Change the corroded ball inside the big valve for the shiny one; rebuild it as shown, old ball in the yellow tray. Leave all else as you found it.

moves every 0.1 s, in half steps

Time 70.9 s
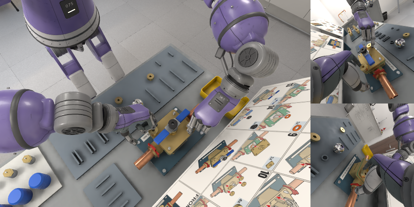C562 R491628294528591470573500569037t515514624i515589625m506543574r490540566e389573282 L534628302499600500573501568037t515486624i514412625m506457574r490459566e534571385

R486502509i502480499 L512502489i501519499
R511502521i500484498 L489502479i502514499
R536502529i500491499 L464500468i501505499
R548500516i498506501 L454498483i500495501
R542498495i498510501 L458500505i500492501
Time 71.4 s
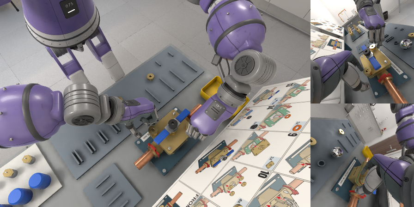C562 R495629298528591470573500569028t515514625i516571625m506543574r490540566e394574282 L529628297500600500573500568028t515485624i515429625m506457574r490459566e532571381

R523500489i499508501 L478500515i500492501
hold
R498500496 L500500503
hold
hold
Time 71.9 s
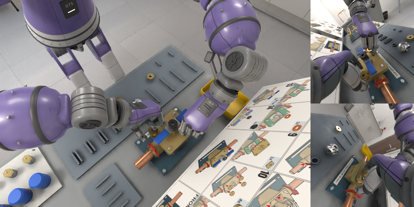C562 R498629297528591470573500569032t515514625i515579626m506543574r490540566e397574282 L527628299500600500573500568032t515485624i515421626m506457574r490459566e533572385

hold
hold
R501500487 L498500511
R501500474 L499500526e517494529
R496500469 L507500534
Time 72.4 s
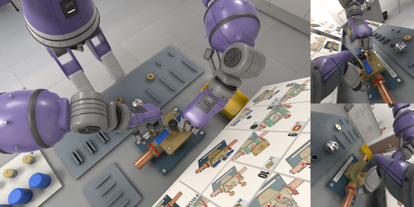C562 R498629293528591470573500569032t515514625i515579626m506543574r490540566e397574282 L526628303500600500573500568032t515485624i515421626m506457574r490459566e535571387

R484500470e484488497 L516500530
R478500483 L521500516
R476500500 L524500500
R475502510 L526500489i499505500
R475502515i502490500 L528500484i498509499
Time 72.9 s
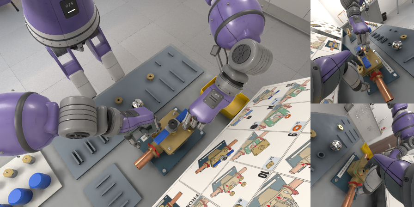C562 R494628291528591470573500568038t515514625i513590625m506543574r490540566e392573282 L530628305499600500574501567037t515485624i517411626m506457574r490459566e536571389

R475502513i503486500 L529500486i498514499
R475502513i503482500 L528500487i498518499
R478502510i503479499 L524500492i500520499
R486502509i502480499 L512500489i502519499
R512502519i500484498 L488500478i502513499
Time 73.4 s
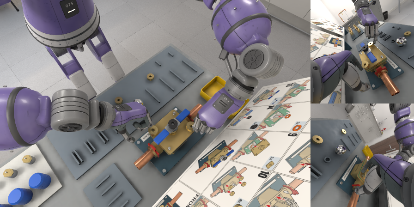C562 R489628295528591470573500569032t515514624i517578625m506543574r490540566e388572282 L536628301500600500573500568030t515486624i514426624m506457574r490459566e533570384

R536502529 L463500467i501503500
R546502517i499505501 L455500484i500494501
R541500494i499510502 L459500506i500492501
R523500489 L477500514i500493501
R508500494i499504500 L492500509
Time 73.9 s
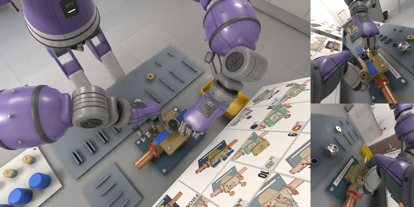C562 R498629297528591470573500569031t515514625i515577626m506543574r490540566e397574282 L526628299500600500573500568031t515485624i515423625m506457574r490459566e533572384

hold
R499500499i500501500
hold
hold
hold
R499498501500524500500t500505500i500495500 L500500500500508500500t500494500i500505500
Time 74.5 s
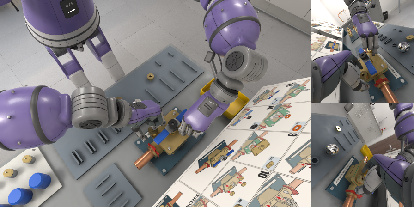C562 R498629297527591469574501567032t515514624i515579625m506543574r490540566e397574282 L527628299500600500574500568031t515485624i515421625m506457574r490459566e533572385

R500498503501546501500 L501500499500516500500
R503498503500554500500t500505500i500495500 L499500499500518500500i500505500
R506498503500552500500t500504500i500496500 L500500500500518500500t500499500i500501500
R504498501500532497500 L500500500500512500500t500494499i500507499m500500499r500500499
Rt501508499i501491499m500500498r500500499 Lt499500500i500501500m500500501r500501500
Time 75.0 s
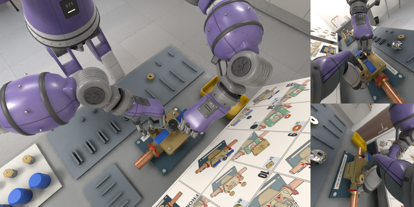C562 R498628297514591462594500534022t515521625i515572626m506543574r490540566e398580284 L527628299500600500582500557020t515478624i515429625m506457573r490459565e531571380

R500500500500502500500t500501500i500498500m500501500r500500501 Lt500494499i500507499m500500499r500500499
Ri500501500m500500501r500500501 Lt500501500i500499500m500499501r500500501
Ri499503500m500500501 Lt500495499i500505499m500499500r501500500
Rt500502500i500497500 Lt500500501i500500501m500500501r500500501
R500500500500506500500t500506500i500496500 L500500500500506500500t500498501i500502501
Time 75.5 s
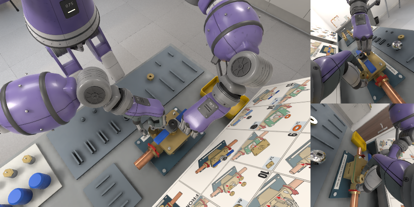C562 R498628297513591462594500533018t515523625i515569625m506543574r490540566e398580285 L527628299500600500582500557016t515475624i516431625m506457574r490460566e531571380

R500500500500512500500i500496500 L500500500500514500500t500498501i500503501
R501500501500516500500t500505500i500495500 L500500500500516500500t500495500i500505500
Rt500500499 L500500500500510500500t500495500i500506500
R497500500500470500500t500502500i500499500e489474488 L500498500501478499500t500497499i500504499e518496525
R494500500501430501500t501509498i501494498m500500499r500500499 L503498500501446499500t500491497i501510497m500500498r500500498
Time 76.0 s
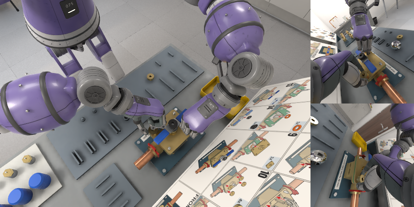C562 R498629297516592463591501541014t515526625i515566626m506543574r490540566e399579284 L527628299501600501580499560013t515473625i515434626m506457574r490460566e531571379

R494496495500420500500t501516496i501488496m500500497r500500497e488436478 L501498501500436500500t501484495i502516495m500500497r500500497
R497494492501426499500t501518495i502484495 L500496500499440501500t502483495i503518494m500500497
R500494492501428499500m500500497r500500497 L500496500497442500500t502483495i502518494m500500497r500500497
R500494492501426499500i502484495m500500497r500500497 L500496500499440499500i502518494m500500497r500500497e522480538
R501492493500426497500m500500497r500500497 L500494500500442500500m500500497
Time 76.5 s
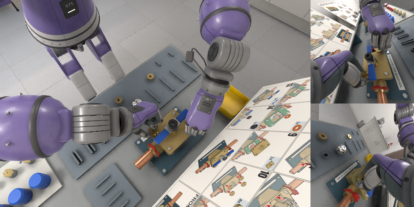C562 R497628297535592482544501590010t517529624i515565625m506543569r490540562e399571281 L527627299501600501536499593011t514472624i515435625m506457569r490460561e538569393

R503492497501450496500t498516495m500500497r500500497 L501494499499460501500m500500497r500499497
R504492498501480499500
Rm500500497r500501497 L500494500m500500497r500499497
hold
R504494501500504497500t497513496i502487496m500500498 L500496500500502500500t502485496i502514496m500500498
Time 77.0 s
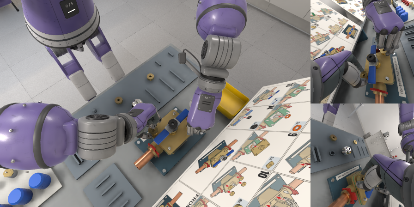C562 R497628296538592488530500595010t518529624i515565625m506544565r490541557e403572282 L527627299500600500525500597011t515472624i515435625m506457565r490458557e539567395

R504498501499532499500t499505499i501495499m500500501r500499501 L500498500500524500500t501494499i501505499m500500501r500500501
R506500503499562499500t500499500i500501500m500500502 L500500500500548500500t500501500i500499500m500500502
R506500505499574499500i500501500 L500502500500556500500t499501500i500499500
R506500505501572499500t500498500i499501500r500500501e479506500 L500504500501556501500t499502500i500499500
R505502507501572499500t500498500i500501500e488544511 L499504501501558501500t499502500i500498500
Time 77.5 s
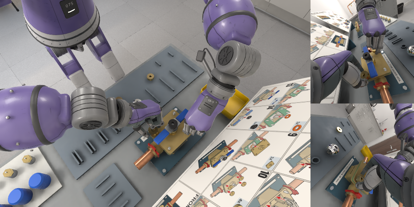C562 R498628297526592469575501566015t517526625i515567625m506543567r490540559e398571281 L527627299500600500563500578015t515475625i515433626m506457567r490458558e536570389

R504502504500578500500t500496500i500504500m500500501r500500501e502560518 L499504501500560500500t499505500i500495500m500500501r500500501
R506498503499566499500t499496500m500500502r500500504 L499500501500550500500t500503500m500501503r500501504
R506496500500534497500t498497500m500500502r500500505 L500498500500526500500m500500505r500501505
Rm500500505r500500505 Lm500500505r500501505
Rm500500505 Lm500500502
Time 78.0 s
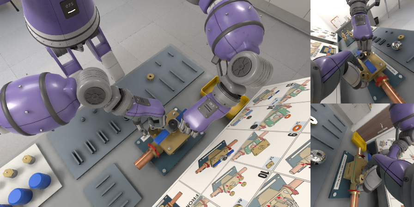C562 R499628297514592462594500534020t516522625i515571625m507543571r490540565e399580284 L526628299499600500582500557021t515478625i515428626m506457572r490460564e531571380

Rt499500500m500499503 Lm500500502r500500502
R500500500500504500500t499506500i500495500m500500502r500500501 L500502500499502499500t500494500i500507500m500499502
R500500500500510500500 L500504500499508499500r500500501
R500500500500514500500t500506500i500495500 L501504501500514497500t500495500i500507500
R501500501500516500500t500500499i500495500 L500502500500516500500t500495500i500505500
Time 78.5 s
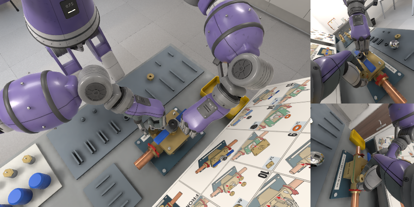C562 R498628297512592461596500528014t515526625i515567626m507543574r490540566e399581285 L526628299501600500585500552014t515473625i515433626m506456574r490460566e530571379

R500500500500494500500i500495500 L501500499500496500500t500494499i501508498
R496500499499452501500t501505499i500496499 L503500500501462499500t500488496i502514495m500500497r500500497e526498540
R493498499499424501500t501513497i501492497m500500498r500500498e480440477 L501498501501440499500t501482494i503518493
R493496496500420500500t501518496i502485495m500500497r500500497 L501496501500436500500m500500497r500500497
R495494493501426499500t501518495i503483494m500500497r500500497 L503496500497440500500t502484495m500500497r500500497
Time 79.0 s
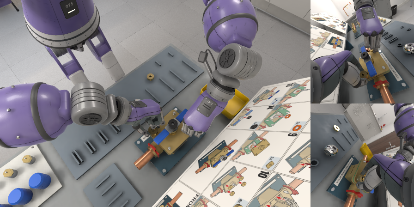C562 R498628297527592470572501570011t516529624i515565625m507543572r490540564e397573282 L527628299501600501560499580011t514472624i515435625m507456571r490460562e536570387

R498494493501426499500m500500497r500500497 L503494500497440500500m500500497
R500494492501424499500m500500497r500500497 L501494501499438501500m500500497r500500497
R501492496501436499500t499516496m500500497r500500497 L501494499499450501500e514476521
R501492499501466499500m500500497r500500497 L501494499497474500500m500500497r500499497
R503494500
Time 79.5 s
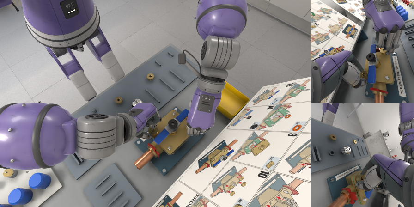C562 R498628296539591488530500595011t517529624i516565625m507543567r490540559e402573282 L527628299500600500525500597012t515472624i516435625m507456566r490459558e540566395

Rt497516495m500500497r500501498 L500494500i502517495m500500497r500499498
L500494500500500500500
Lt503483495m500499498r500499499
Rm500501498r500501499
R504496501500516500500t498509498i501491498m500501499 L500496500500512500500t501490498i501509498
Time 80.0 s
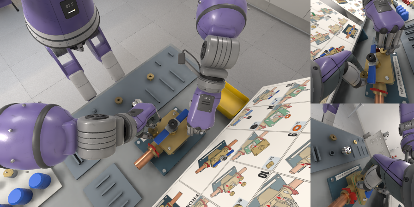C562 R498628296538592488531500595011t517528624i516565625m507544564r490542557e403573282 L527628299501600500526500597012t515472624i515435625m507455563r490458556e540566395

R506500503500548500500t500501500i500499500m500500501r500499500 L500500500500536500500t499499500i500501500m500501501r500501500
R504502504499570499500t500499500i500501500r500499501 L500502500500554500500t499501500i500499500
R504502504499572499500t500499500i500501500 L500502500500556500500t498501500i500499500
R505502507500570500500t500498500i500501500e485524508 L500504500503556500500t499502499i500498499
R506500505500574500500t500498500i500502500e495556517 L499504501501558499500t500502500
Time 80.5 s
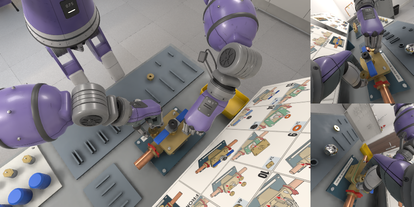C562 R498628297526592469575501566015t516526625i516567625m507544565r490541558e397573282 L527628299500600500563500578015t515474624i515432626m507456564r490459556e536570388

R506500503501576499500t500496500i500504500m500499503r500500503 L499502501500558500500t500504500i500495500m500500503r500501503
R504498501500550497500m500500506r500499505 L499502501500538500500i500496500m500500506r500501505
Rt499498500m500500506r500499506 L500498500t500502500m500500506r500501506
R500500500500504500500m499500505r500500505 Lm499500506r500500506
Lm499500502
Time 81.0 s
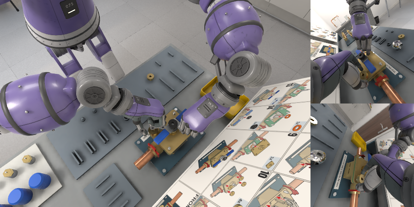C562 R498628297514592462594500534020t515522625i516571625m507543572r490540564e398581285 L526628299500600500582500557021t515478624i515428625m507456571r490460563e532570381

Rm500500502 Lm500500502r500500503
Rt500505500i500497500r500500501 Lt500497500i500502500m500500502
R500500500500506500500t500507500i500495500 L501500499500506500500t500495500i500504500
R500500500500512500500 L500500500500514500500i500504500
R501500501500516500500i500495500 L500500500500516500500t500496500i500504500
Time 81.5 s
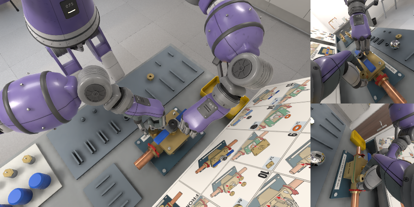C562 R498628297511592462596500528013t515527625i516567626m507543574r490540566e399582285 L526628299500600500585500552015t515474624i515431625m506457574r490460566e531570379

Rt500500499i500495500 L500500500500510500500t500496500i500504500
R499498499500472500500t500503499i499499499 L501498499501480499500t500501500i500504500
R496498499500434500500t501510498i500494498m500500499r500500499 L501498499501448499500t500498499i500502499e533496554
R493496496500422500500t502517496i502488496m500500497r500500497e485440478 L500498500500436500500t501490498i501508498m500500499r500500498
R494496495500424500500t502520495i503483495 L501496501497440500500t502484496i502514496m500500497r500500497
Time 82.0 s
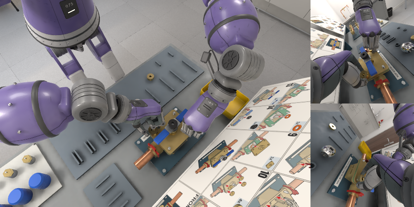C562 R498628297525592469577501564011t516529624i515565625m507543572r490540564e397575282 L527628299501600501564499577012t514472624i515434625m506457573r490460565e535570386

R498496493501426499500t501518495m500500497r500500497 L501496501497440500500t502483495i502516495
R500494492501424499500t499517495m500500497r500500497 L500496500499438501500i502516495m500500497r500500497
R500494494501424499500m500500497r500500497 L500494500499440501500m500500497r500500497
R500494497501448499500m500500497r500500497 L499494499499462501500m500500497
R503496500501480499500 L499496499499486501500m500500497r500499497
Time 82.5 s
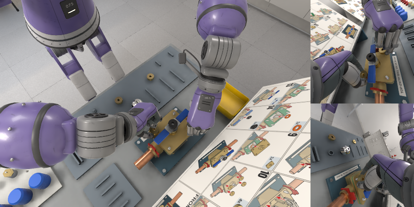C562 R498627296539591488530500595010t514529624i516565625m507543567r490540559e402574282 L527628299501600500525500597011t514471624i515435625m506456568r490460561e540566395

Rt501514496i502485496m500500497r500501497 L499496499500496500500
Rt501509498i501491498m500500497 Lt503483495m500500497r500499497
Rt501507498i501492498
Rm500501498r500501499 L500496500500504500500t503486497i502512497m500500498
L500498500500524500500t501495499i501505499m500500501r500500501
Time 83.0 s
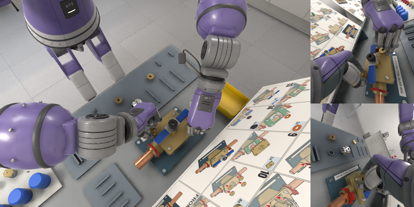C562 R498627297539591488530500595012t515528624i516566626m507544564r490542557e403574282 L527628299501600500527500596011t515472624i515434625m506456565r490459557e540566395

L500502500500548500500t499500500i500499500m500500502
L499502499500562500500t499501500
L500502500500564500500t499502500i500499500
L499504501500566500500t499502500i500498500e475504448
L499502501500562500500t499503500i500497500
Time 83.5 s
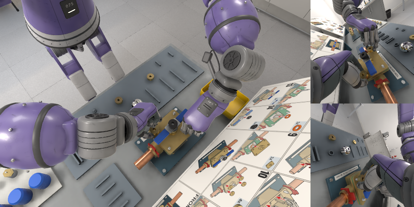C562 R498627297539591488530500595012t515528624i516566625m507544563r490542556e403574282 L527628299500600499574500567016t514475625i515432625m506456567r490459558e535570386

L500500500500540500500r500500501
Lt500502500m500500504r500501504
Li500499500m500500506r500501505
L501500501501500499500t501501500i500499500r500501505
L500500500r500500504
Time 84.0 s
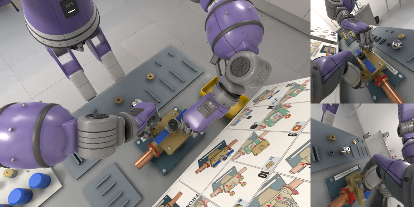C562 R498627297539591488530500595012t515528624i516566625m507544563r490542556e403574282 L527628299500600500582500558020t514477625i515429625m506457572r490460564e532570381

Lt501497500i500502500m500500502
L500500500500506500500t501494500i500504500m500500502
L500500500500512500500t500494500i500504500
L500500500500516500500t500495500i500504500
L500500500500512500500t499500500i500504500
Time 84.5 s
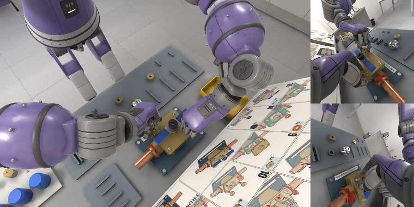C562 R498627297539591488530500595012t515528624i516566625m507544563r490542556e403574282 L527628299500600500586500550013t515473625i515433625m507457574r490460566e530570378

L501500499501482499500t500498499i500501500
L501498499501448499500t500492498i501506498m500500499r500500499
L501496501499430499500t501485496i502512497m500500497r500500497
L500496500497426500500t502482495i502516495e536484565
L500494500499424501500m500500497r500500497
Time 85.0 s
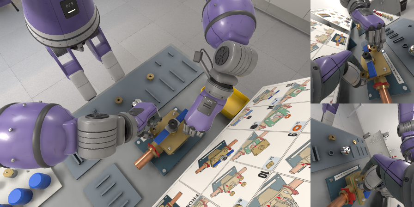C562 R498627297539591488530500595012t515528624i516566625m507544563r490542556e403574282 L527628299501600500551499586011t515471624i516434625m507457571r490460563e537568389

L500494500499428501500t503483495i502516495m500500497r500500497
L499494499499452501500m500500497
L497496500499480501500m500500497r500499497
hold
Lm500500497r500499497
